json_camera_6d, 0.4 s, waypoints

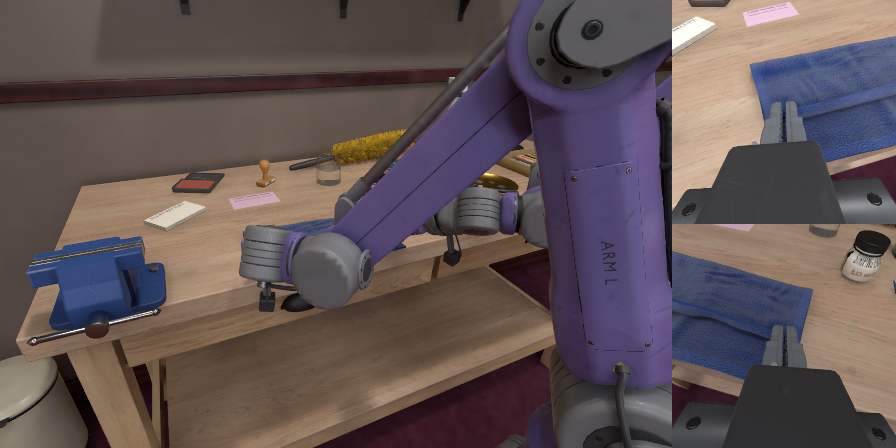R 115 4 814, -51 10 85, 81 -27 52, 2. L -136 47 726, -19 3 98, 98 -8 19, 4. Camera 1307, 1 -88 -47
{"right": {"position": [0.115, 0.004, 0.814], "rotation": [-0.280, -0.958, -0.057, 0.813, -0.268, 0.517], "gripper": 0.002}, "left": {"position": [-0.136, 0.047, 0.726], "rotation": [-0.088, -0.996, 0.016, 0.978, -0.084, 0.189], "gripper": 0.004}}

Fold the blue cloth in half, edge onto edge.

{"right": {"position": [0.116, 0.007, 0.812], "rotation": [-0.281, -0.958, -0.056, 0.812, -0.269, 0.517], "gripper": 0.000}, "left": {"position": [-0.134, 0.051, 0.721], "rotation": [-0.088, -0.996, 0.020, 0.978, -0.083, 0.190], "gripper": 0.006}}
